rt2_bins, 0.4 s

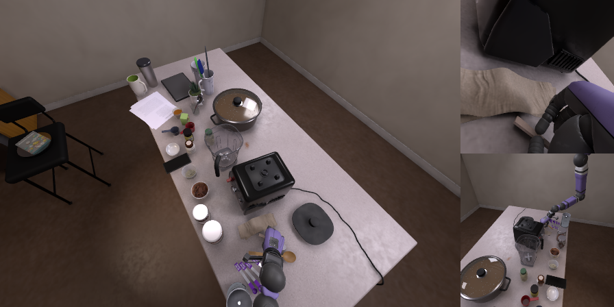R 261 -194 2, 3 -4 -100, 74 -67 5, 0, tips 18 38 103, 19 56 103, 7 32 75, -8 29 67, -17 31 59. Base. Camera 263 -24 841, 47 -18 -86, -36 -93 0

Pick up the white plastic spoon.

0 131 124 161 126 125 128 254 128 129 128 128 127 128 128 128 127 128 128 127 128 128 128 128 128 128
